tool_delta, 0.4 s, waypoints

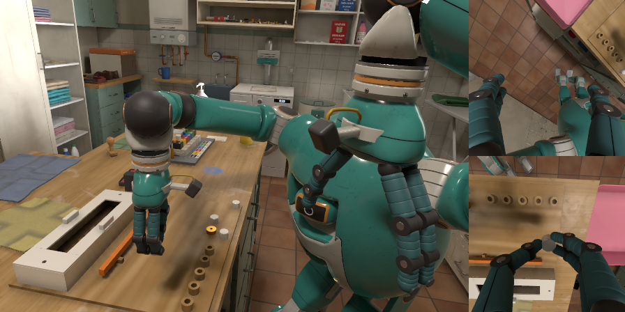R -124 352 461, 0 100 0, -9 0 -100, 11, tips 0 -14 145, 12 14 146, -12 15 146. L 141 192 287, 0 100 0, -46 0 89, 126, tips 0 75 145, 12 -74 147, -12 -74 147. Base. Camera 485, 2 36 93, 100 -5 0

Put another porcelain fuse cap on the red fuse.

R478391471500500524489t500520490i500484493m500483493 L500501500500500500500 B500500500
